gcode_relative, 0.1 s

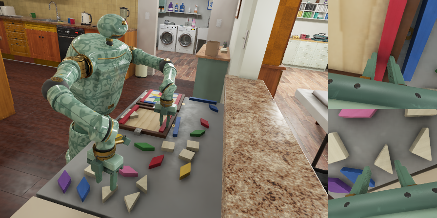R 598 -571 51, 0 0 -100, 100 -5 0, 51. L 578 -72 31, 0 0 -100, 98 18 0, 23. Base. Camera 962 -982 592, -36 83 -43, 90 43 8

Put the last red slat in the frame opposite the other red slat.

T1 G91 G1 X-0.2 Y0.3 Z-5.9
T2 G91 G1 X0.0 Y0.0 Z0.0 A-0.1 B0.1 C0.2 S33.3
